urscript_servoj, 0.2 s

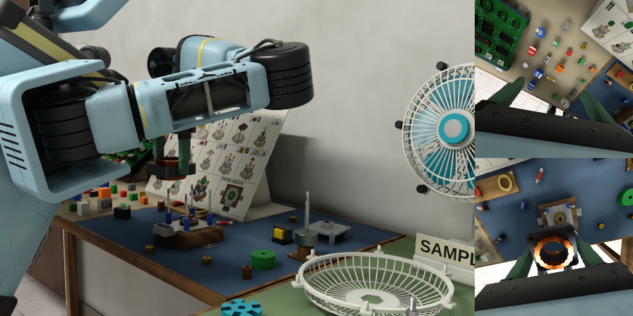R joints 135 29 -87 125 -74 91 -84, 364 -80 160, 0 0 -100, 1 -100 0, 78. L joints 145 72 -98 125 -76 98 -106, 403 333 171, 0 0 -100, 35 -94 0, 110. Torso joints 347. Base. Camera -278 -1022 371, 65 74 -17, 75 -66 1
servoj([2.3600, 0.5082, -1.5127, 2.1897, -1.2970, 1.5907, -1.4627]) # right
rq_move(75) # right
servoj([2.5333, 1.2489, -1.7092, 2.1730, -1.3184, 1.7116, -1.8565]) # left
rq_move(0) # left
set_torso([0.347])
set_base([0.000, 0.000, 0.0000])

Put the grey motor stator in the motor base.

servoj([2.3665, 0.4986, -1.5089, 2.1899, -1.2887, 1.5946, -1.4531]) # right
rq_move(98) # right
servoj([2.5354, 1.2596, -1.7080, 2.1799, -1.3180, 1.7135, -1.8589]) # left
set_base([0.022, -0.021, -0.0029])
